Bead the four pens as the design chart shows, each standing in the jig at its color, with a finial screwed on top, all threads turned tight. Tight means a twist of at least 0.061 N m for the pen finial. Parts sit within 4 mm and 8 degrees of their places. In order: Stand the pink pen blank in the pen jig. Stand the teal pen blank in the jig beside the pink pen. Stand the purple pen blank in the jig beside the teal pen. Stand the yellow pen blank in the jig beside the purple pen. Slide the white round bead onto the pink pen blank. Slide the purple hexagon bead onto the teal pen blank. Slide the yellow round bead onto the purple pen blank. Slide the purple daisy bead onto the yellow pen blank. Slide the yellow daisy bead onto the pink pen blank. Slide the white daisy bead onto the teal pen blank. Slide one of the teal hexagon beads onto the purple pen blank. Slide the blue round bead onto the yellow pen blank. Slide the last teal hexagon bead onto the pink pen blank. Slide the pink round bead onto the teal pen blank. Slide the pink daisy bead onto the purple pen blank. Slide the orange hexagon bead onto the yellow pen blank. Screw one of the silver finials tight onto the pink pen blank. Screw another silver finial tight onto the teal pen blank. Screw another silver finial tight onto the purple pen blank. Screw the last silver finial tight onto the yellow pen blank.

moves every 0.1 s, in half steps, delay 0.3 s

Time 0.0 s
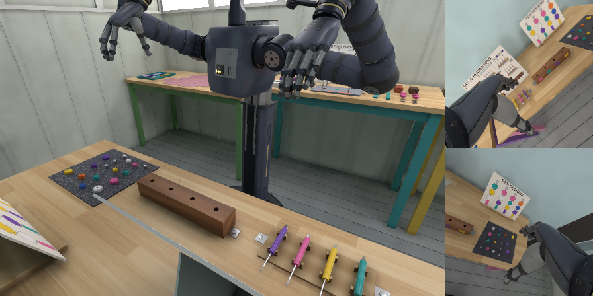C527 R432517436500600500429500429096t515488623i521606624m504606625r487607622l472604602e407491520 L541531381500600500571500571096t515512623i521394624m504394625r487393622l472396602e610536424

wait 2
Li501500500r500511501l500502501
Li502500500m501500500r500542494l502524507
Li502500500m502500500r502563467l506554496
Lr503550448l507560468
Ll505537455
Ll501510466
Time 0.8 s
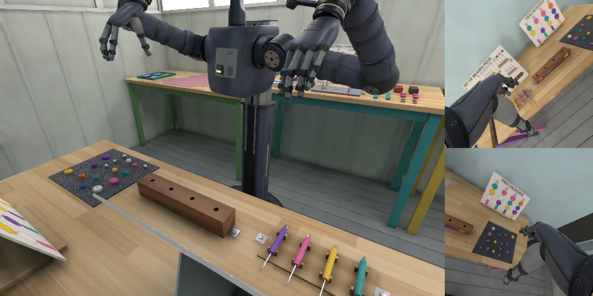C527 R432517436500600500429500429096t515488623i521606624m504606625r487607622l472604602e407491520 L541531381500600500571500571096t515512623i523395624m505394625r487424619l473412608e610536424

Ll500500486
Lr500499495l500499494
hold
Ri501500500r500489501l500498501 Lr500500498
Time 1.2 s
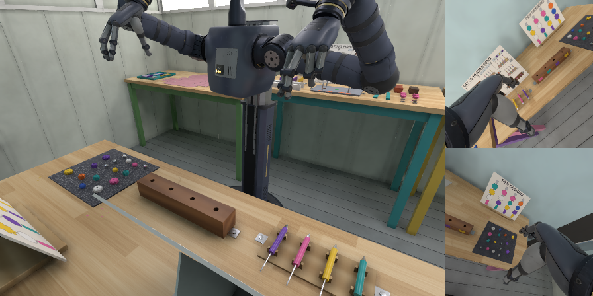C527 R432517436500600500429500429096t515488623i521606624m504606625r487607622l472604602e407491520 L541531381500600500571500571096t515512623i523394624m506394625r490461571l478462564e610536424

Ri502500500m501500500r500458494l502476507 Lr500500499
Ri502500500m502500500r502437467l506446496
Rm502500500r503451448l507440468
Rl505463455
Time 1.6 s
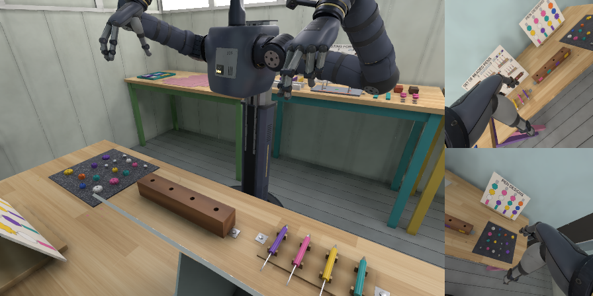C527 R432517436500600500429500429096t515488623i522605624m504606625r487599622l472602604e407491520 L541531381500600500571500571096t515512623i523394624m506394625r490460567l479461560e610536424

Rl501490466
Rl500500486
Rr500500495l500501494
R500494500 L500494500
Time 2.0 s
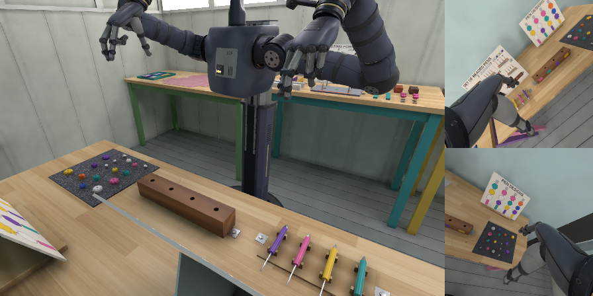C527 R432517436500600500429500429096t515488623i523606624m506606625r490540574l479538576e407491520 L541531381500600500571500571096t515512623i523394624m506394625r490460566l479461560e610536424

R500480500e500482500 L500480500e500482500
R500468500e498466501 L500468500e501466502
R501466502e498464501 L500466503e501464502
R500476503e498476501 L500476503e500476500
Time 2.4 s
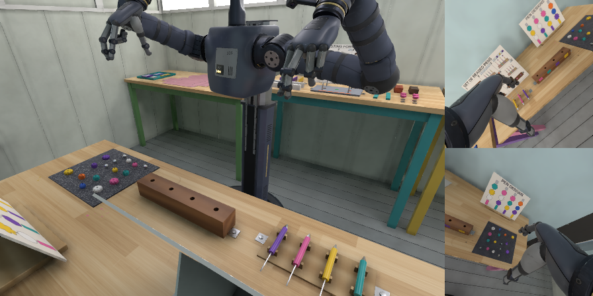C527 R432516436500600500429500429096t515488623i523606624m506606625r490540567l479539560e407490520 L541530381500600500571500571096t515512623i523394624m506394625r490460566l479461560e610536424

L500490500
hold
hold
hold
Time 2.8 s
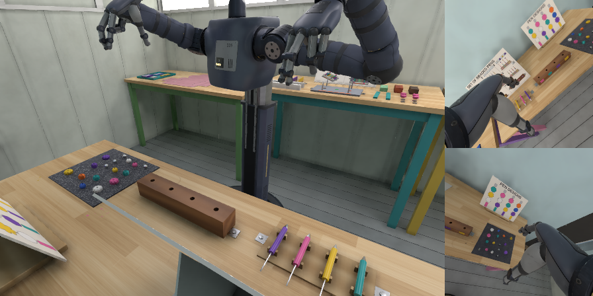C527 R432510437500600500429500429096t515488623i523606624m506606625r490540566l479539560e407484520 L541524381500600500571500571096t515512623i523394624m506394625r490460566l479461560e610529424

hold
B500500501
B500500505
B500500513
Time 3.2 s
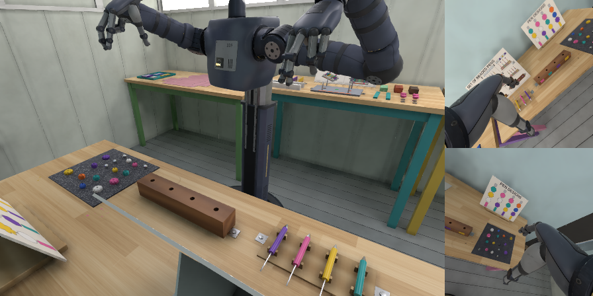C527 R432510436500600500429500429096t515488623i523606624m506606625r490540566l479539560e407484520 L541524381500600500571500571096t515512623i523394624m506394625r490460566l479461560e610529424

B500500522
L503500500 B500500530
R504500499 B500500537
L503500500 B500500543
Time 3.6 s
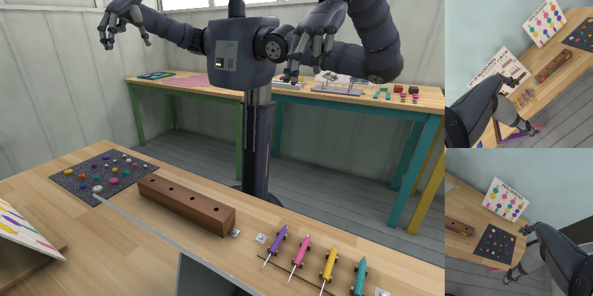C527 R434510434500600500431500427096t515488623i523606624m506606625r490540566l479539560e408483518 L544524381500600500569500573096t515512623i523394624m506394625r490460566l479461560e612529426

B500500550
B500500556
B500500562
R503498500 L504500502 B500500567
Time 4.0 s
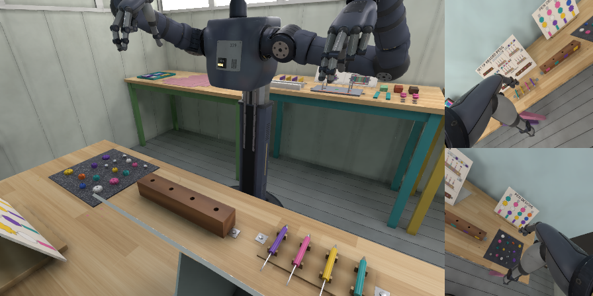C527 R448510424500600500440500420096t515488623i523606624m506606625r490540566l479539560e410483505 L563524385500600500560500580096t515512623i523394624m506394625r490460566l479461560e623529436

B500500571
B500500574
R500500500 B500500577
B500500579
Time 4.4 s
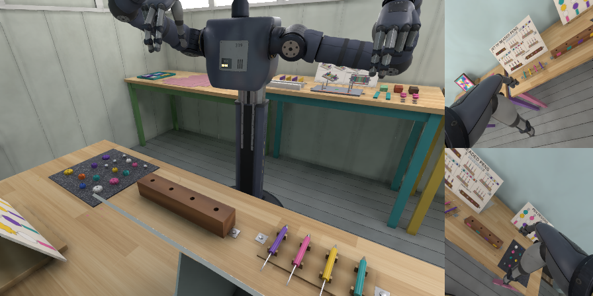C527 R471510411500600500457500410096t515488623i523606624m506606625r490540566l479539560e417483484 L591524396500600500543500590096t515512623i523394624m506394625r490460566l479461560e640530457

B500500581
B500500581
B500500581
B500500580
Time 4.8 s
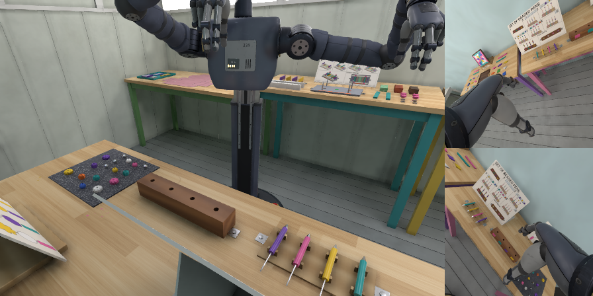C527 R501510401500600500480500402096t515488623i523606624m506606625r490540566l479539560e432483460 L622524416500600500520500598096t515512623i523394624m506394625r490460566l479461560e654530486

L498498501 B500500578
B500500575
B500500571
B500500567
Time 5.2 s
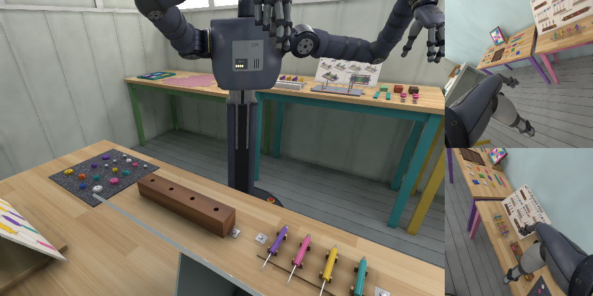C527 R535510400500600500505500400096t515488623i523606624m506606625r490540566l479539560e453483439 L648524444500600500495500600096t515512623i523394624m506394625r490460566l479461560e662530520

B500500562
B500500556
B500500550
L498500497 B500500544
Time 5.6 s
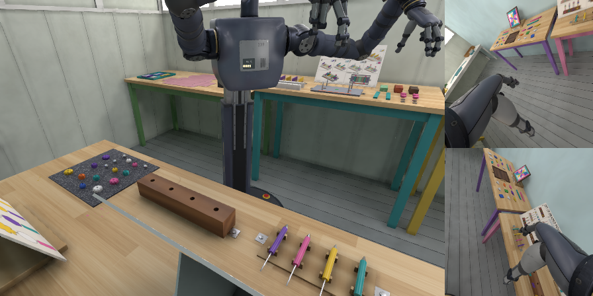C527 R563510406500600500527500404096t515488623i523606624m506606625r490540566l479539560e475483426 L664524473500600500473500596096t515512623i523394624m506394625r490460566l479461560e661530551

R497500500 B500500536
B500500529
R496500498 B500500521
B500500514
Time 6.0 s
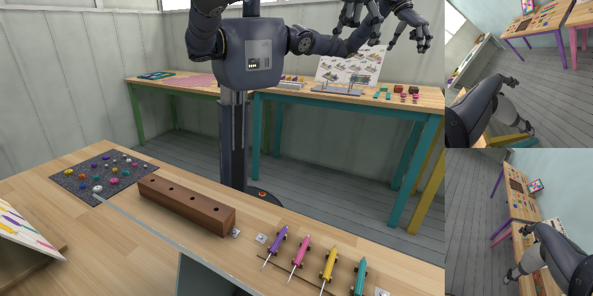C527 R580510412500600500539500408096t515488623i523606624m506606625r490540566l479539560e493483420 L671524492500600500461500592096t515512623i523394624m506394625r490460566l479461560e657530573

L498498497
B506500501
B516500499
B528500499
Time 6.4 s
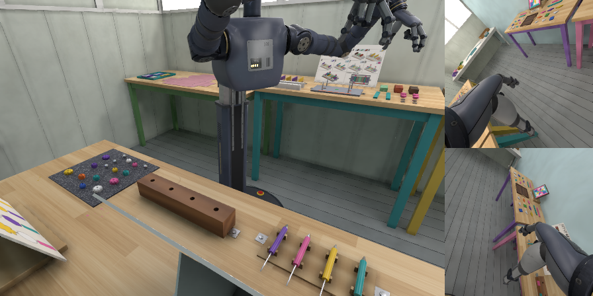C527 R588510416500600500546500411096t515488623i523606624m506606625r490540566l479539560e501483418 L674524503500600500454500589096t515512623i523394624m506394625r490460566l479461560e653530582

R504504489 B539500499
B549500499
B556500499
B561500499
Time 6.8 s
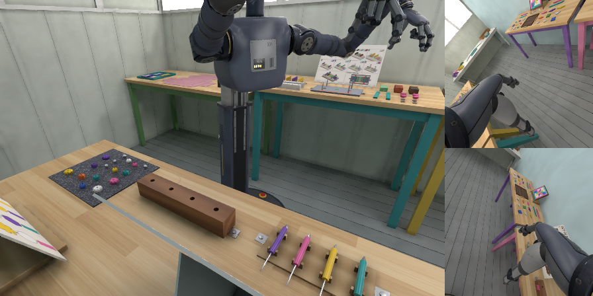C527 R591509409500600500546500411096t515488623i523606624m506606625r490540566l479539560e504483412 L677523495500600500454500589096t515512623i523394624m506394625r490460566l479461560e657529576

B563500499
B562500499
B559500499
B553500499
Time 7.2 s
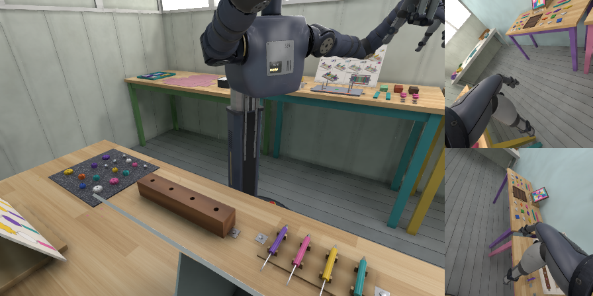C527 R602510389500600500546500411096t515488623i523606624m506606625r490540566l479539560e515483390 L687524475500600500454500589096t515512623i523394624m506394625r490460566l479461560e668529554

B545500499
B536500499
B525500499
B513500500
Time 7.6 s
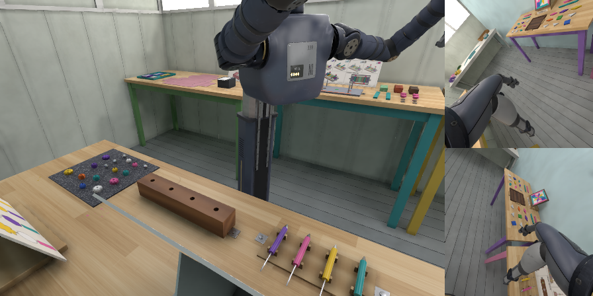C527 R615510362500600500545500411096t515488623i523606624m506606625r490540566l479539560e526483367 L701524448500600500455500589096t515512623i523394624m506394625r490460566l479461560e680529531

B503500498
B499500490
B499500480
R498500497 B500500469
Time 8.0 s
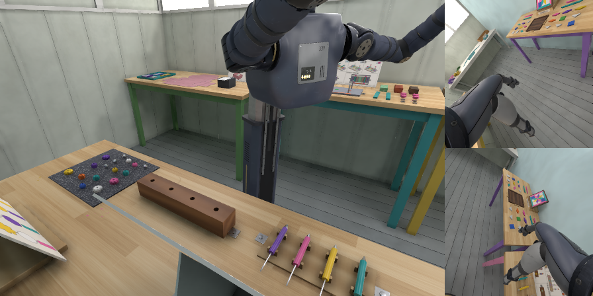C527 R619510353500600501545501411096t515488623i523606624m506606625r490540566l479539560e531483357 L705524439500600500455499589096t515512623i523394624m506394625r490460566l479461560e685529520

R498504491 B500500460
L500500493 B500500452
R496500501 B500500444
L497498502 B500500437
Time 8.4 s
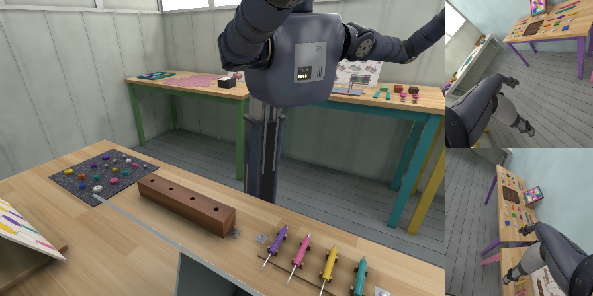C527 R610510351500600500539500408096t515488623i523606624m506606625r490540566l479539560e525483358 L702524430500600500461500592096t515512623i523394624m506394625r490460566l479461560e688529513

R496498501 B500500432
L498500497 B500500428
B500500424
B500500422
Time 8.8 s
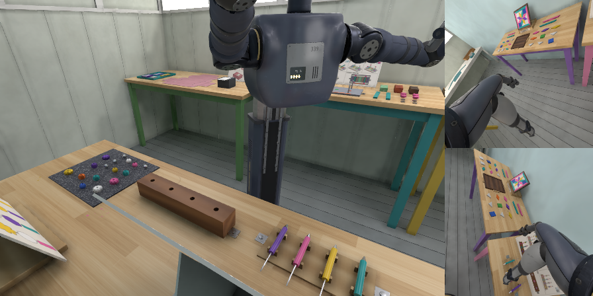C527 R587510343500600500521500402096t515488623i523606624m506606625r490540566l479539560e506484365 L692524404500600500479500598096t515512623i523394624m506394625r490460566l479461560e693529489

B500500422
B500500422
B500500424
B500500427
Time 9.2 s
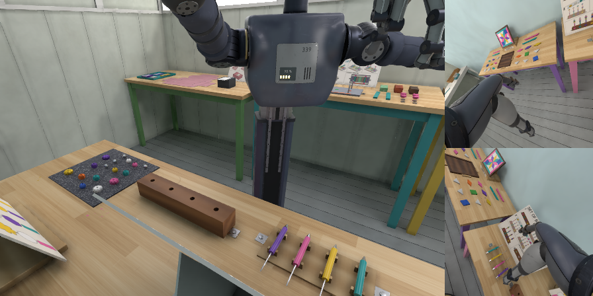C527 R555510338500600500498500400096t515488623i523606624m506606625r490540566l479539560e482484379 L672524373500600500502500600096t515512623i523394624m506394625r490460566l479461560e693529457

B500500432
B500500437
B500500444
B500500452
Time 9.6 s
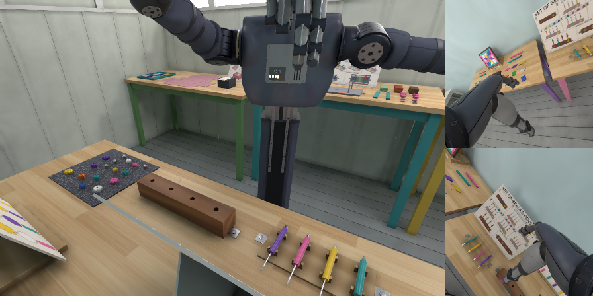C527 R524510342500600500475500403096t515488623i523606624m506606625r490540566l479539560e463484399 L646524349500600500525500597096t515512623i523394624m506394625r490460566l479461560e686529425

R503500500 L501500502 B500500461
L504500502 B500500469
B500500479
B500500489
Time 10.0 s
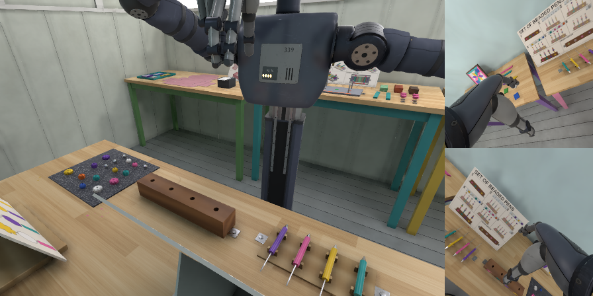C527 R503510349500600500459500409096t515488623i523606624m506606625r490540566l479539560e451484417 L624524336500600500541500591096t515512623i523394624m506394625r490460566l479461560e676529403

R504498499 L503500500
hold
hold
hold
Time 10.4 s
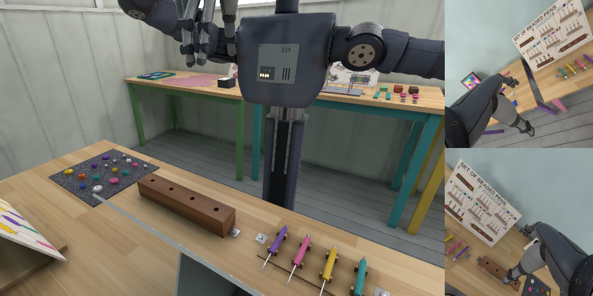C527 R497510352500600500454500411096t515488623i523606624m506606625r490540566l479539560e448484424 L617524332500600500546500589096t515512623i523394624m506394625r490460566l479461560e671529395

hold
hold
L500502500
L502506499501502502500
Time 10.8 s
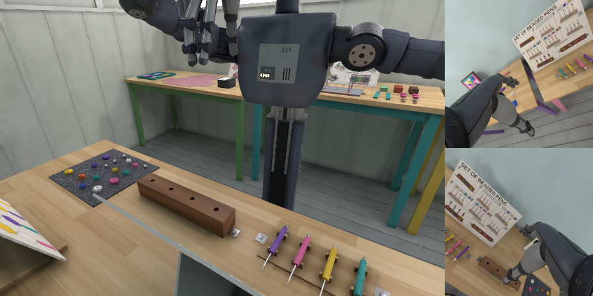C527 R498510352500600500454500411096t515488623i523606624m506606625r490540566l479539560e448483424 L618524332500600500546500589096t515512623i523394624m506394625r490460566l479461560e671529395

L500512497504504502500
L499518496506506501500e498512497
L501524494507508502500e495518496
L500530493508510504500e493522498
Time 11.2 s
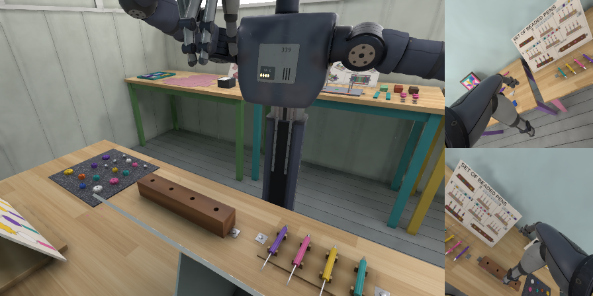C527 R498510352500600500454500411096t515488623i523606624m506606625r490540566l479539560e448483424 L618525332499600501547500588096t515512623i523394624m506394625r490460566l479461560e671530395

L496538491509512506500e492524496
L493544490509514506500e489532496
L487548490510518507500e487532492
L480552487512520509500e484534489
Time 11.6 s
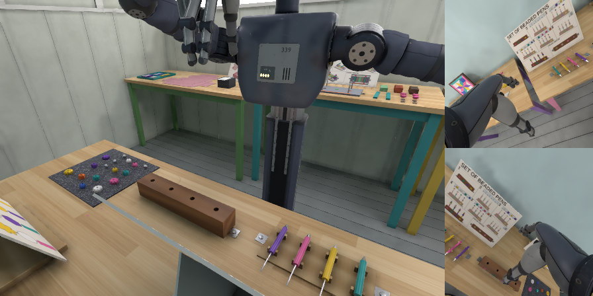C527 R498510352500600500454500411096t515488623i523606624m506606625r490540566l479539560e448483424 L618531331497600507553496585096t515512623i523394624m506394625r490460566l479461560e670533394

L473556487510522510500e479536486
L464558489510526510500e475538483
L457562489508530511500e472538479
L448562491508532511500e467538475
